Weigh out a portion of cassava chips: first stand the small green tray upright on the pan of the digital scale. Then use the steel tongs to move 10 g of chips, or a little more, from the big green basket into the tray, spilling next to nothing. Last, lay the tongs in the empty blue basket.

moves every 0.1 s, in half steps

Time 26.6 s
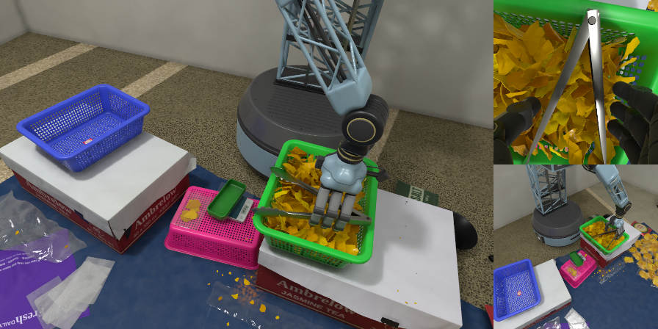C545 R562668384495600501476500403097t500439676i530558678m500559678r470559678e504512428

Rt500502500i500495500m500496500r500496500
Rt500502500i500495500m500496500r500496500
Rt500503500i500495500m500496500r500495500
Rt500504500i500495500m500496500r500495500
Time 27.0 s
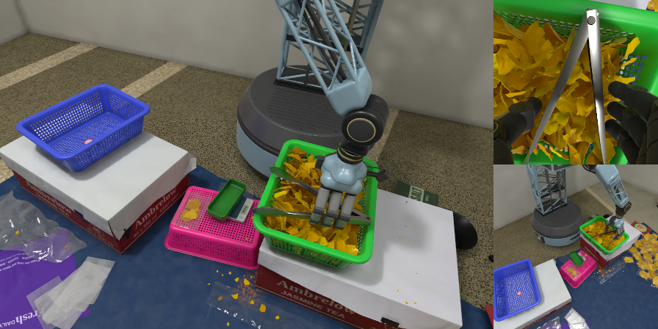C545 R562668384495600501476500403090t500441676i530551678m500554678r470554678e504512428

Rt500504500i500495500m500496500r500495500
Rt500504500i500495500m500495500r500495500
Rt500504500i500495500m500495500r500495500
Rt500499500i500495500m500495500r500500499
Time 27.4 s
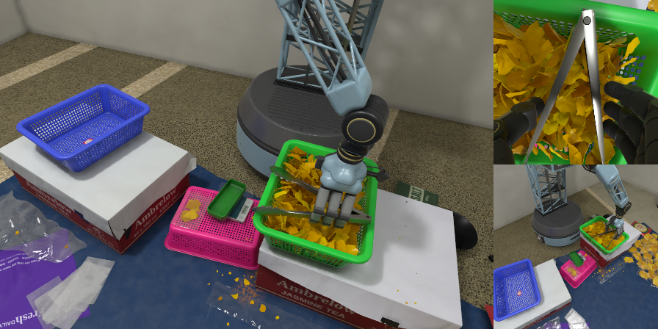C545 R562668384495600501476500403082t500444676i530546678m500549678r470551678e504512428

Rt500499500i500495500m500495500r500501500
Ri500495500m500495500
Ri500495500m500495500
Ri500495500m500499500
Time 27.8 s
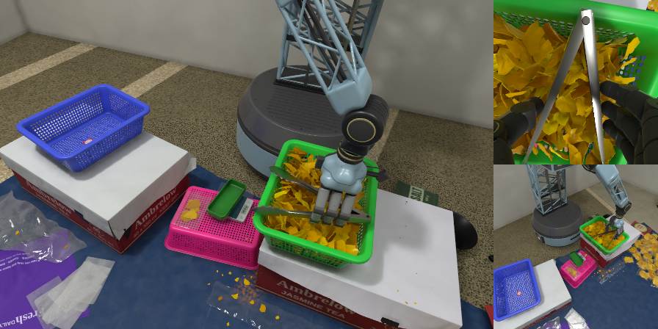C545 R562668384495600501476500403079t500443676i530541678m500545679r470552678e504512428

Ri500495500
Ri500495500
Ri500499500
Rt500507499i500498499m500496499r500497499
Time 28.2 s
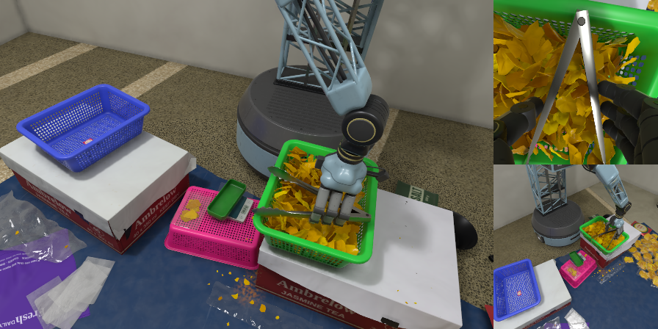C545 R562668384495600501476500403079t500443676i530537678m500545679r470552678e504512428

Rt500513499i500496499m500493499r500494499
Rt500517499i500493499m500491499r500492500
Ri500493499
Rt500514498i500487498m500488498r500490499
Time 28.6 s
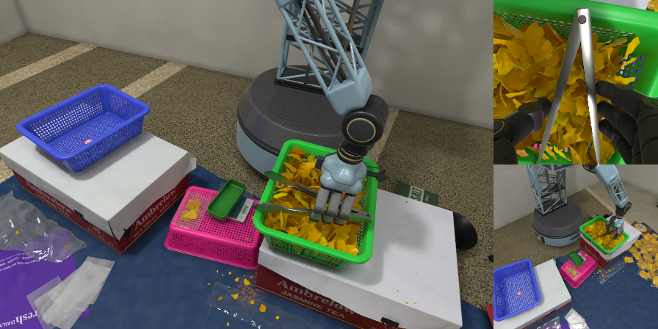C545 R562668384495600501476500403060t500455675i530533678m500538678r470545678e504512428

Rt500513498i500486498m500487498r500490499
Rt500512498i500486498m500488498r500490499
Rt500512498i500488498m500490499r500492499
Rt500511498i500491498m500491499r500492499
